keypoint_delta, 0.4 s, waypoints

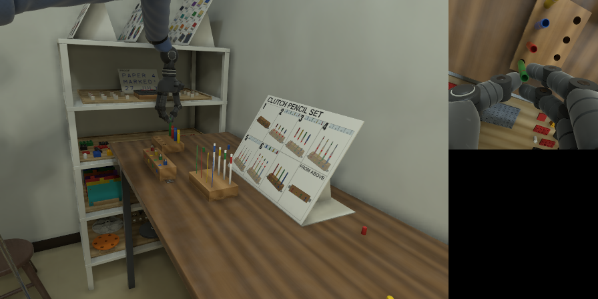R -229 296 1278, 0 100 -6, -66 -5 -75, 0, tips 0 -13 176, 15 13 178, -15 5 176. Base. Camera 412, 2 32 95, 100 -5 0

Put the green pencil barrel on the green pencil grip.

R502436475499499498499499498t500505498i500492497m500501501 B500500500
